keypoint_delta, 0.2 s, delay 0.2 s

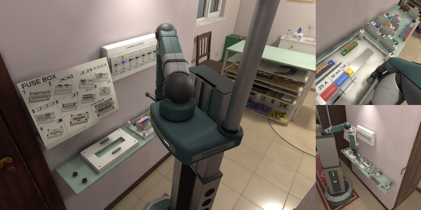R -5 827 1072, -41 88 -24, 49 44 75, 37, tips 15 11 124, 15 82 125, 6 44 74. Base. Camera 936, 1 56 83, 100 -3 0

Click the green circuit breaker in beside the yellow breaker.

R472486481568534507529507522t500499500i500500500m500500499 B500500500
